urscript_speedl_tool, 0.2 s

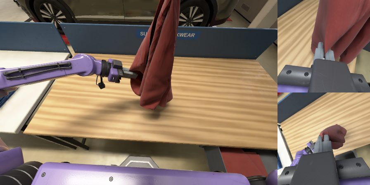R 80 36 339, 1 84 55, 94 18 -30, 4. L -22 377 375, 85 46 24, 26 2 -97, 7. Base. Head 3 54. Camera 1470, 0 81 58, 100 0 0

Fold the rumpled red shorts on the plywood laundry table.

speedl(in_tool([-0.015, 0.011, 0.039, 0.00, -0.03, -0.60]), a=5) # right
rq_move(251) # right
speedl(in_tool([-0.037, -0.028, -0.067, -0.05, -0.07, 0.12]), a=5) # left
rq_move(240) # left
set_base([0.000, 0.000, 0.00])
set_head([0.00, 0.00])
